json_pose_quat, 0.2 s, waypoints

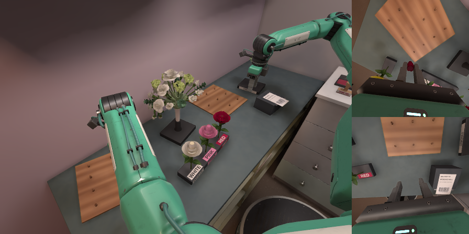R 482 -302 196, 0 0 -100, -10 -100 0, 47. L 683 336 199, 1 -1 -100, 22 -97 1, 18. Base. Camera 349 553 687, 44 -62 -65, -83 -56 -3
{"right": {"position": [0.482, -0.302, 0.196], "rotation": [0.001, -0.999, 0.048, -0.002], "gripper": 0.047}, "left": {"position": [0.683, 0.336, 0.199], "rotation": [0.004, 0.994, 0.112, 0.003], "gripper": 0.018}, "base": [0.000, 0.000, 0.000]}

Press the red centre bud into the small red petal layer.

{"right": {"position": [0.483, -0.302, 0.196]}, "left": {"position": [0.656, 0.293, 0.219], "rotation": [0.004, 0.995, 0.095, 0.002], "gripper": 0.014}}
